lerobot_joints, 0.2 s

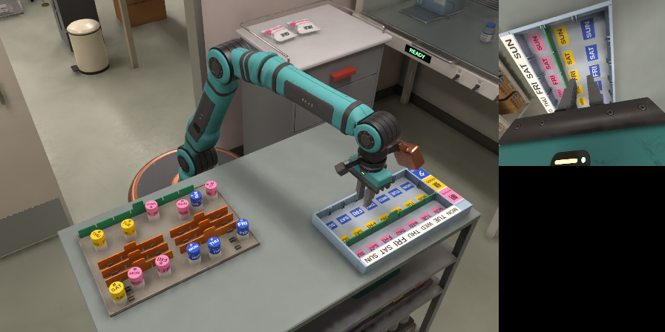R joints -3 21 71 0 88 -81, 865 44 981, 0 0 -100, -99 11 0, 20. Base. Camera 1381 -733 1869, -60 46 -65, 62 79 -2
{"j1.pos": -3.1, "j2.pos": 20.7, "j3.pos": 71.0, "j4.pos": 0.0, "j5.pos": 88.1, "j6.pos": -80.6, "grip.pos": 18, "forward.pos": 0.0, "left.pos": 0.0, "turn_left.pos": 0.0}

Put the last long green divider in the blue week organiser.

{"j1.pos": 0.5, "j2.pos": 15.7, "j3.pos": 78.1, "j4.pos": -0.1, "j5.pos": 86.3, "j6.pos": -84.2, "grip.pos": 18, "forward.pos": 0.1, "left.pos": 0.0, "turn_left.pos": 0.0}
